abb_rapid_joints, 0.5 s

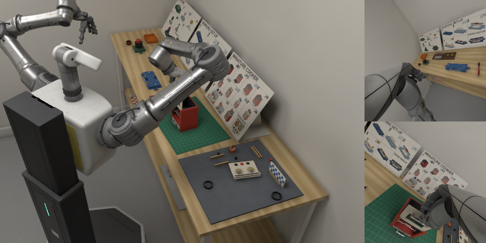R joints 117 55 -97 112 -97 84 -70, 551 -118 221, -1 3 -100, 87 -50 -2, 0, tips 17 42 134, 26 57 135, 7 58 135, -11 46 60. L joints 67 102 -24 136 94 -96 74, 465 381 378, 0 0 -100, -95 -32 0, 104, tips 9 10 133, 25 -112 135, 6 -113 135, -11 -113 131. Torso joints 623. Base. Camera -575 -926 1148, 64 44 -63, 59 -81 3
T_ROB_R: MoveAbsJ [116.6,55.4,-96.9,112.4,-97.5,83.8,-69.9], vmax, fine, tool0;
T_ROB_R: g_MoveTo 0.0;
T_ROB_R: Set_thumb [17.1,41.7,133.9];
T_ROB_R: Set_index [25.8,57.1,135.0];
T_ROB_R: Set_middle [6.8,57.7,135.0];
T_ROB_R: Set_ring [-10.9,46.3,60.1];
T_ROB_L: MoveAbsJ [66.7,101.9,-24.1,136.5,94.4,-96.2,74.2], vmax, fine, tool0;
T_ROB_L: g_MoveTo 103.7;
T_ROB_L: Set_thumb [8.8,9.9,133.1];
T_ROB_L: Set_index [24.9,-112.5,134.8];
T_ROB_L: Set_middle [6.5,-112.6,135.3];
T_ROB_L: Set_ring [-11.4,-113.3,131.3];
Set_torso [623.0];
Set_base [0.0,0.0,0.0];

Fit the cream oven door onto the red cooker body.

T_ROB_R: MoveAbsJ [113.6,53.8,-98.0,113.9,-101.0,82.4,-66.3], vmax, fine, tool0;
T_ROB_R: Set_thumb [15.1,54.8,129.1];
T_ROB_R: Set_index [24.3,50.4,132.4];
T_ROB_R: Set_middle [6.1,52.4,131.9];
T_ROB_R: Set_ring [-10.8,45.5,60.8];
